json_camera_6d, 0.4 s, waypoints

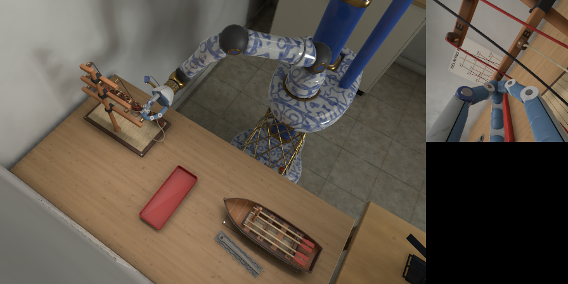R -259 -102 1149, -55 72 -42, -5 47 88, 0, tips 0 -4 147, 4 4 145, -5 4 145. Base. Camera 1152, 6 -47 -88
{"arm": {"position": [-0.259, -0.102, 1.149], "rotation": [-0.835, -0.503, 0.225, -0.046, 0.471, 0.881], "gripper": 0.000, "thumb": [0.000, -0.004, 0.147], "index": [0.004, 0.004, 0.145], "middle": [-0.005, 0.004, 0.145]}, "base": [0.000, 0.000, 0.000]}

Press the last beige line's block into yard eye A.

{"arm": {"position": [-0.257, -0.104, 1.150], "rotation": [-0.827, -0.515, 0.224, -0.055, 0.471, 0.880], "gripper": 0.012, "thumb": [0.000, -0.013, 0.147], "index": [0.012, 0.007, 0.146], "middle": [-0.013, 0.007, 0.147]}, "base": [0.001, 0.000, 0.002]}
